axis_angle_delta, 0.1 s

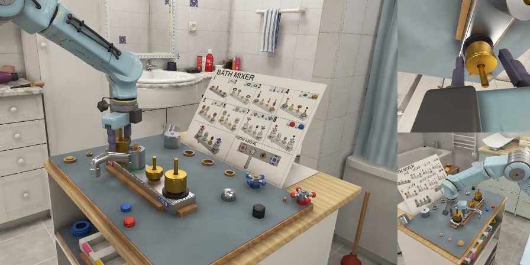R 591 196 886, 0 0 -100, -89 -46 -1, 58. Base. Camera 188 -541 1179, 64 70 -30, 75 -66 4

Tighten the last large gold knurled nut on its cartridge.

position: -0.9 0.9 0.1; rotation: 0.00 0.00 1.00 27.5
base: 0.0 0.0 0.0
